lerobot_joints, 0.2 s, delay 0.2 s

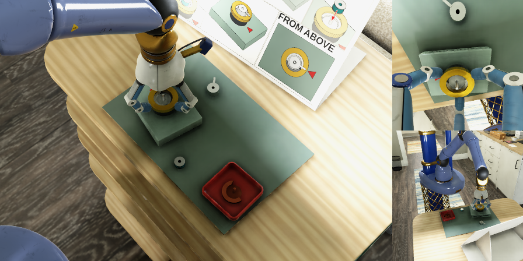R joints -19 40 -32 93 25 54 135, 558 -32 52, 0 0 -100, -92 -39 0, 56, tips 0 -37 142, 30 16 138, -29 21 138. Torso joints 485. Base. Camera 84 -344 933, 44 22 -87, 45 -89 0
{"j1.pos": -19.1, "j2.pos": 39.5, "j3.pos": -32.3, "j4.pos": 93.5, "j5.pos": 24.7, "j6.pos": 54.3, "j7.pos": 135.0, "grip.pos": 39, "thumb_x.pos": 0.0, "thumb_y.pos": -37.0, "thumb_z.pos": 142.0, "index_x.pos": 30.4, "index_y.pos": 15.8, "index_z.pos": 137.9, "middle_x.pos": -29.0, "middle_y.pos": 21.4, "middle_z.pos": 138.4, "t1.pos": 485.4, "forward.pos": 0.0, "left.pos": 0.0, "turn_left.pos": 0.0}

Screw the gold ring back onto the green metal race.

{"j1.pos": -19.5, "j2.pos": 37.5, "j3.pos": -33.1, "j4.pos": 92.1, "j5.pos": 23.1, "j6.pos": 57.4, "j7.pos": 134.8, "grip.pos": 44, "thumb_x.pos": 0.0, "thumb_y.pos": -40.7, "thumb_z.pos": 144.4, "index_x.pos": 33.8, "index_y.pos": 18.5, "index_z.pos": 142.6, "middle_x.pos": -32.6, "middle_y.pos": 21.4, "middle_z.pos": 142.1, "t1.pos": 485.4, "forward.pos": 0.0, "left.pos": 0.0, "turn_left.pos": 0.0}
